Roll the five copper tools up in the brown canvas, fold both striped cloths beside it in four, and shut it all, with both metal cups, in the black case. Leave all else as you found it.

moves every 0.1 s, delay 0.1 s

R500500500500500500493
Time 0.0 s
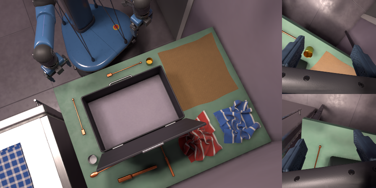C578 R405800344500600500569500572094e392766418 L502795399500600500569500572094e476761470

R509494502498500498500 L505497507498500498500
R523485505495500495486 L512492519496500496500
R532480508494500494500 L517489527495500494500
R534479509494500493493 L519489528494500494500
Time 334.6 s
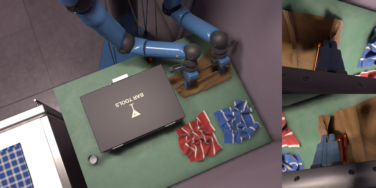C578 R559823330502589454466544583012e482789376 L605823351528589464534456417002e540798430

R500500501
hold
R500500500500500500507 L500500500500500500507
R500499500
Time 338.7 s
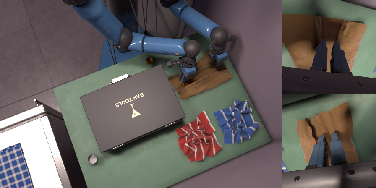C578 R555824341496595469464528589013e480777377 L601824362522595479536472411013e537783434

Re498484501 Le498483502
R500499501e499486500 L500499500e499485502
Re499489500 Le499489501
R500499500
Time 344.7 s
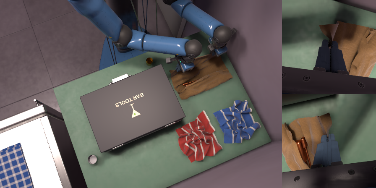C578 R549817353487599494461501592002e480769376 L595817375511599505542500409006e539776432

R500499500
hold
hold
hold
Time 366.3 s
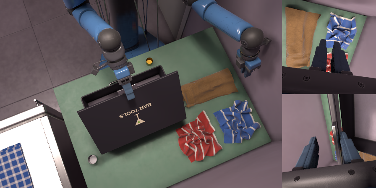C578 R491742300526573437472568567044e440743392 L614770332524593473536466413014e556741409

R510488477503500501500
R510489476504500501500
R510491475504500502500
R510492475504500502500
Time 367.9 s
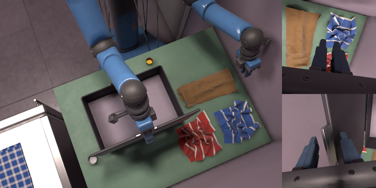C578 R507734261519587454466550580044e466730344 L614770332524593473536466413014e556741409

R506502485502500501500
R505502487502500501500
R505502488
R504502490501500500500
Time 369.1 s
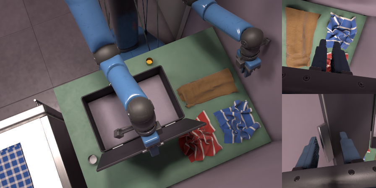C578 R510731254518589458466546582044e470725336 L614770332524593474536466413014e556741409

R496476510
R498485506
hold
hold
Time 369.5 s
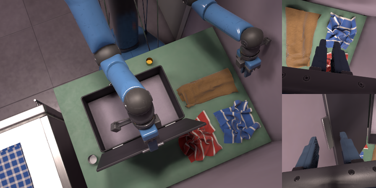C578 R509724257518589458466546582044e471724335 L614769332524593473536466413014e556741409

hold
hold
hold
R506507516501501501504 L498503502501500500506
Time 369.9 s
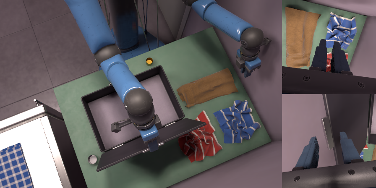C578 R509724257518589458466546582044e471724335 L614770332524593473536466413014e556741409

R513514531501501502508 L497506504501500501513
R516517536 L497507505501500501500
R516517536500500501512 L498508506501500501518
R516517536501500501500 L497508505501501501500
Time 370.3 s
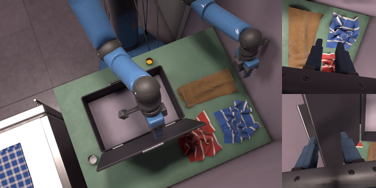C578 R516731271515590458465545583056e472730346 L613773333523594475537468413033e555741410

R515518535501501501504 L497507504501501501507
R515518535501501502500 L497507503502500501500
R516519534501500502505 L497507504502500501508
R520524530503500502500 L496508505501500502500
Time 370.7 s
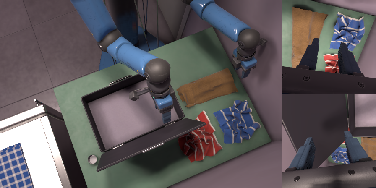C578 R523739287513590459465543583065e471734357 L611776335521595477537471412048e554742411

R523530527504500503505 L496509506502500502507
R525532525505500503500 L496510506502500502500
R525533524505501503505 L496510505502500502508
R525533524504501503500 L496510505503500502500
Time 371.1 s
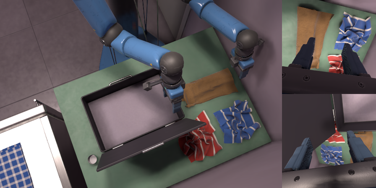C578 R534754298508593465464535586075e473735362 L610780338518596480538474411063e553742413

R525533525505500504504 L496509505503501502508
R525533525505500503500 L496509506502501502500
R525532525505500503505 L496510506502500502508
R525532525504500503500 L496510506502500502500
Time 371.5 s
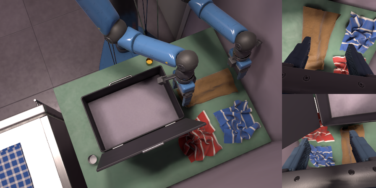C578 R545769309502596472463527589084e478735365 L608785340515597484538479410079e553742413

R525532525504500503505 L496510506502500502507
R524533525505500503500 L496510506502500502500
R525532524505501503505 L495509505502500502508
R525532524505501503500 L495509505503500502500
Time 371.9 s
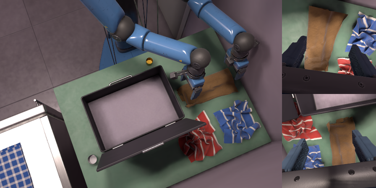C578 R556784320496598478462519591094e486731366 L606789343512598487538483409094e552742414

R523529523504500503500 L496509506503501502500
R514517514 L498506504
R504505505
R500500501501500499500
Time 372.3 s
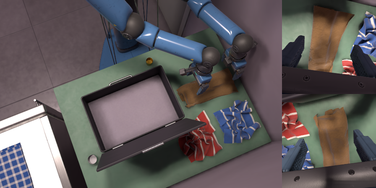C578 R563792327493598482462514591094e492727366 L605792344510599489538486408094e552742415

hold
hold
hold
hold
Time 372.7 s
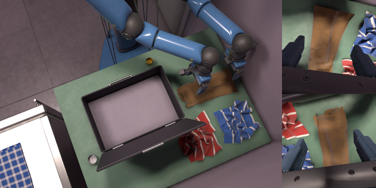C578 R562792327494598483462514591094e492727366 L605792344510599489538486408094e552742415

R500502500 L500502500
R499508500e500508500 L500508500e500508500
R499515500e500517500 L500515500e500517500
R500522500e500521500 L500522500e500521500
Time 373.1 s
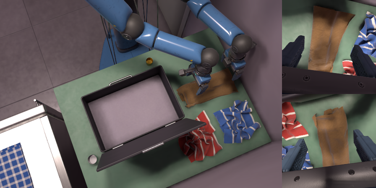C578 R562796327494598483462514592094e492731366 L605796344510599489538486408094e552746415

R501524500e501520500 L500524500e500521500
R500524500e500520500 L500524500e500521501
R500521500e500520500 L500521500e500520500
R500518500e500520500 L500518500e500520500
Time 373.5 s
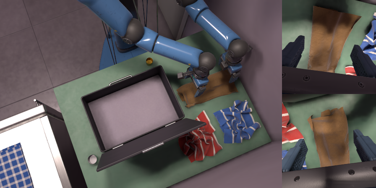C578 R563806326494598483462514592094e492740366 L605807344510599489538486408094e552755415

R500516500e500520500 L499517500e500520500
R500513500e499521501 L499513500e500520500
L500506500
hold
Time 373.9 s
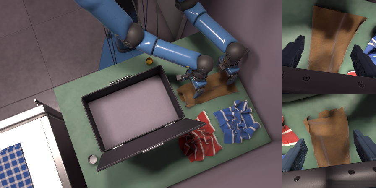C578 R563812326494598483462514591094e492748366 L605812344510599489538486408094e552763415

R500500500
R499501501
hold
R500502500 L500501501
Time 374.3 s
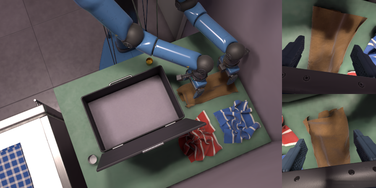C578 R563812327494598483462514591094e492748366 L605812344510599489538486408094e552762414

R500511500502500501500 L500510501502500501500
R500519500504500502500 L500520500504499502500
R500523499505500502500 L500523500505499502500
R501523499505500502500 L500523500505500502500
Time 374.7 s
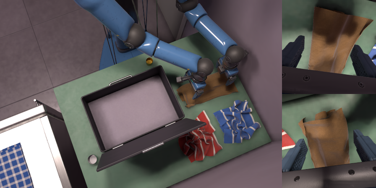C578 R563819326492599488462508592094e495745364 L605819344508600494539492408094e553762412

R500520500503500501500 L500519500503500501500
R499516500501500500500 L499516501501500501500
R499514500501500500500 L499514501501500500500
R500514500 L500513500501500500500
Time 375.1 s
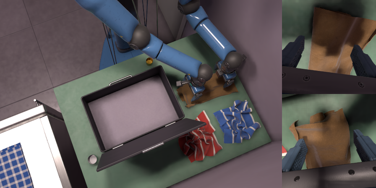C578 R562827326490599491462505592094e499741361 L605827344507600498539496408094e555761410

R501514500 L500514500
R501513500501500500500 L500514500
R500508500 L500508500
L500502500
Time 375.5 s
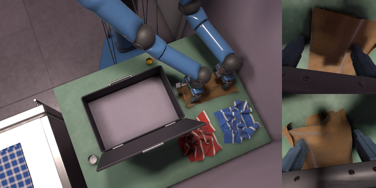C578 R563832326490599492462503592094e504736359 L605833344506600498539496408094e555761410

hold
hold
hold
hold
hold
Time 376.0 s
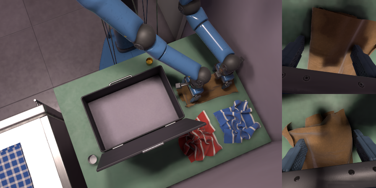C578 R563832326490599492462503592094e504736359 L605833344506600498539496408094e555761410

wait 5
R500500500500500500497 L500500500500500500497
hold
hold
hold
R500500500499500500497 L500500500500500500497
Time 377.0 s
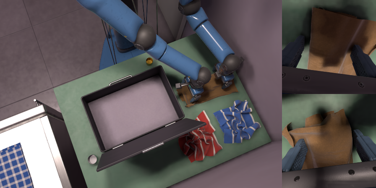C578 R563832326490599492462503592091e504736359 L605833344506600498539496408091e555761409

hold
R500500500500500500497 L500499500500500500497
hold
R500500500500500500497 L500500500500500500497
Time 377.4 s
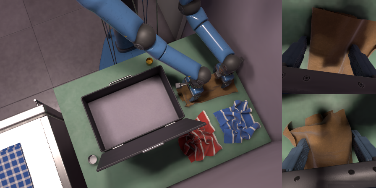C578 R562832326490599492462503592086e504736359 L605832344506600498539496408085e555761409

R500500500
R500500500500500500497 L500500500500500500497
hold
R500500500500500500497 L500500500500500500497
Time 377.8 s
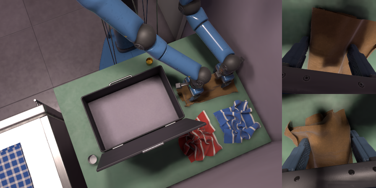C578 R563832326490599492462503592080e504736359 L605833344506600499539496408079e555761409

hold
R500500500500500500497 L500499500500500500497
hold
R500500500499500500497 L500500501500500500497
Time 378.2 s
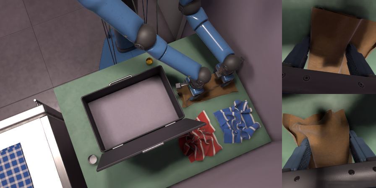C578 R563833326490599492462503592075e504736359 L605832344506600499539496408073e555761409

hold
R500500500500500500497 L500500500500500500497
hold
L500500500500500500497
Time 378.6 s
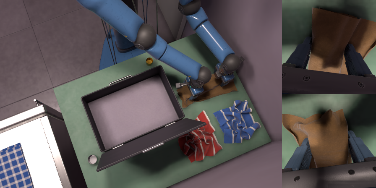C578 R563832326490599492462504592071e504736359 L605833344506600499539496408067e555761409

hold
L500499500500500500497
R500500500500500500497
L500500500500500500497
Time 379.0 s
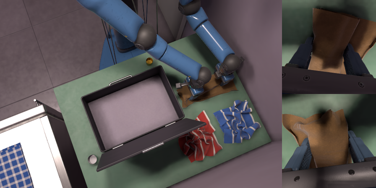C578 R563832326490599492462504592070e504736359 L605832344506600499539496408061e555761409

hold
L500500500500500500497
hold
L500500500500500500497
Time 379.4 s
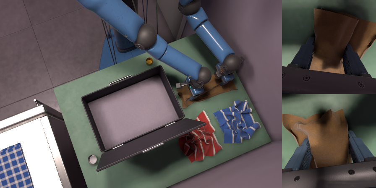C578 R563832326490599492462503592070e505735359 L605832344506600499539496408057e555761409

hold
hold
hold
hold
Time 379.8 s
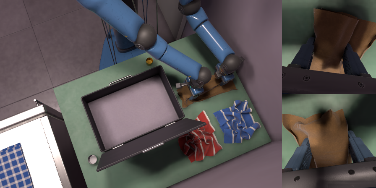C578 R563832326490599492462504592070e505735359 L605832344506600498539496408056e555761409

hold
hold
hold
hold
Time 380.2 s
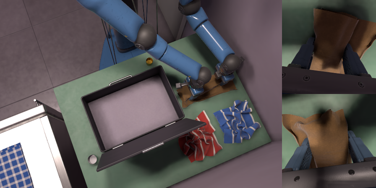C578 R563833326490599492462503592070e505735359 L605832344506600498539496408056e555761409

hold
hold
R500497500 L500497500
R500494500 L500494500
R499492500 L500492500
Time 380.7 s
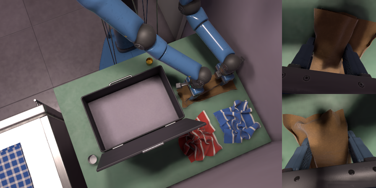C578 R563831326490599492462503592070e503737359 L605831344506600499539496408056e555761410

R499491500 L499491500
R500489500 L499489500
R500486500499500499500 L500486501499500500500
R500485501 L500485501
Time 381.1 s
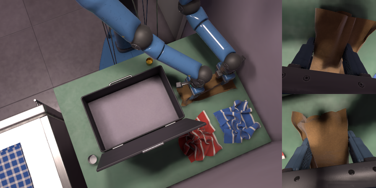C578 R563827326490599492462504592070e499741361 L605827344506600498539496408056e555761410

R500486501499500500500 L500485500499500499500
R500486500498500500497 L500486500499500499497
R499487500 L500487500
R500487500 L500487500499500500500
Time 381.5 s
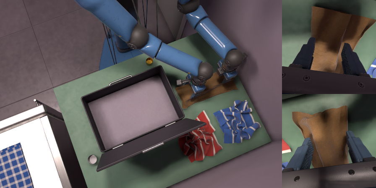C578 R563820326491599489462506592065e496744363 L605820345507600497539494408054e554762411

R500488500499500500497 L499487500
R500493501 L499493501499500500497
R499498501500500500497
L500500500500500500497
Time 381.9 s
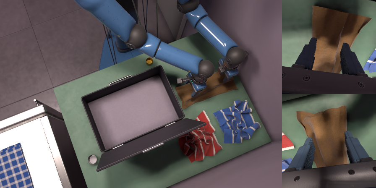C578 R563817327491599489462507592059e495745363 L605817345507600495539493408049e554762412

R500500499500500500497
L500500500500500500497
R500500500500500500497 L500500500
L500499500500500500497
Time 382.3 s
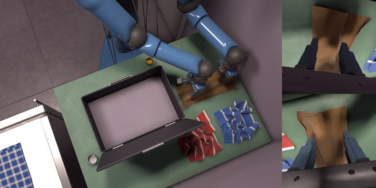C578 R563817326491599489462507592053e495745363 L605817345507600495539493408043e554762412

R500499501500500500497
L500500500500500500497
R500500500500500500497
L500500500500500500497
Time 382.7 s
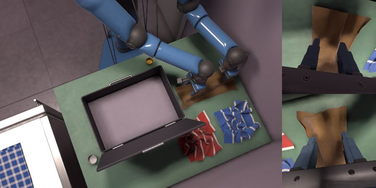C578 R563817327491599489462507592047e495745363 L605817344507600495539493408037e554762412

R500500500500500500497
L499499500500500500497
R499499500500500500497
L500500501500500500497
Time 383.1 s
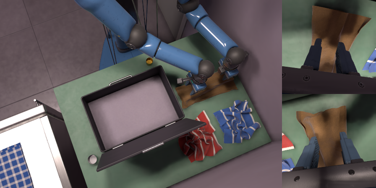C578 R562817326491599489462507592041e495745363 L605817344507600495539493408031e554762412

R500500500500500500497
L500500500500500500497
R500500500500500500497
L500500500500500500497
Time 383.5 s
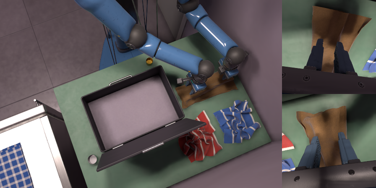C578 R563817326491599489462507592035e495745363 L605817345507600495539493408025e554762412

R500500500500500500497
L500499500500500500497
R500499500500500500497
L500500500500500500497
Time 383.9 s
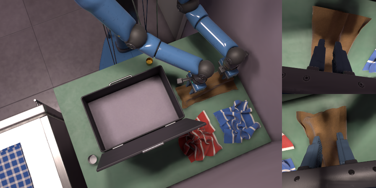C578 R563817326491599489462507592029e495744363 L605817344507600495539493408019e554762412

R500500500500500500497
L500500500500500500497
R500499500500500500497
L499499500500500500497
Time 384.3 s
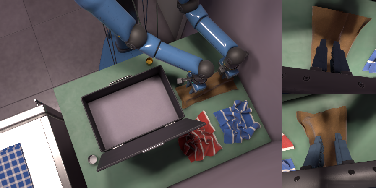C578 R563817326491599489462507592023e495744363 L605817344507600495539493408013e554762412

R500500501500500500497
L500500500500500500497
R499500500500500500497
L500499500500500500497
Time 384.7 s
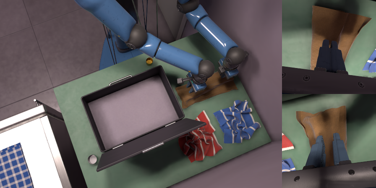C578 R562817326491599489462507592017e495745363 L605817344507600495539493408004e554762412

R500499500500500500497
hold
R500500500500500500497 L500500501
hold
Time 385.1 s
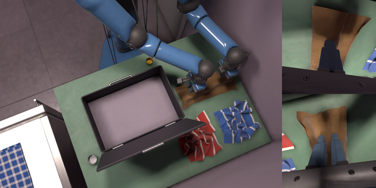C578 R562817326491599489462507592011e495744363 L605817344507600495539493408000e554762412

R500500500500500500497
hold
R500500500500500499540 L500500500500500499540
R501502499501500497540 L502502500501500498540
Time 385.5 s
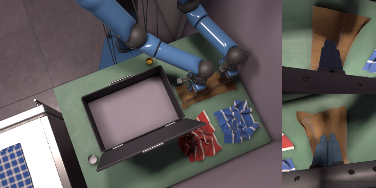C578 R563817326491599489462507592005e495745363 L605817345508600495539493408000e554762412

R501503499502499496540 L504504501503500497540
R500502499502499497540 L503502501502500498540
R500501500501500499540 L500500500500500499540
R500500501500500500540 L500500500500500500540
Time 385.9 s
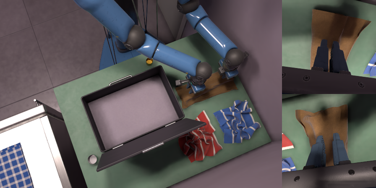C578 R563818326495600491462506592033e494746363 L606818345511599498539494408024e554762412

R500499501500500500540 L500500500500500500540
R500499500500500500540 L500499500500500500540
R500500500500500500540 L500499500500500500540
R500500500
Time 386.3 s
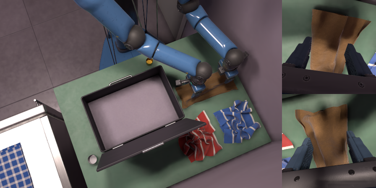C578 R563818326495600491462506592083e494746363 L606818345510599498539494408082e554762411

L500500500
hold
hold
R500506500 L500506501
R500512500501500501500 L500512501501500500500
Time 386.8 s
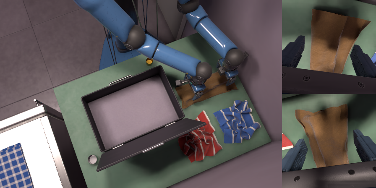C578 R563819326495600491462506592094e494745363 L606819345511599498538494408093e554762411

R500514500 L500514500
R500513500501500500500 L500513499501500501500
R500513500 L499513500
R500513500 L500512500
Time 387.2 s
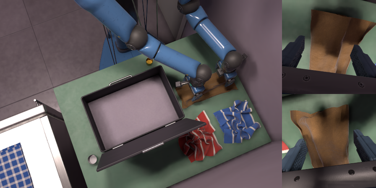C578 R563825326494600493462504592094e497743361 L606825345509600500539496408093e555761410

R500512500 L500512500
R500512500501500500500 L500512500
R500512500 L500512501501500500500
R500511500 L500511500
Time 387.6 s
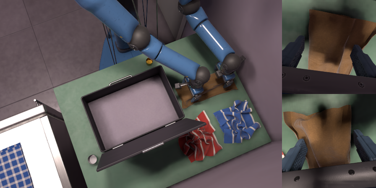C578 R563831326494600494462503592094e500740359 L606831345509600500539496408093e555761410

R499507500 L500507500
hold
hold
R500502500499500500492 L500502500500500500493
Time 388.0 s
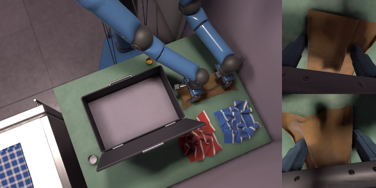C578 R563833326494600494461503592094e501738359 L606833345509600501539497408093e556761409

hold
R500501500 L500501500
L500501500499500500492
hold
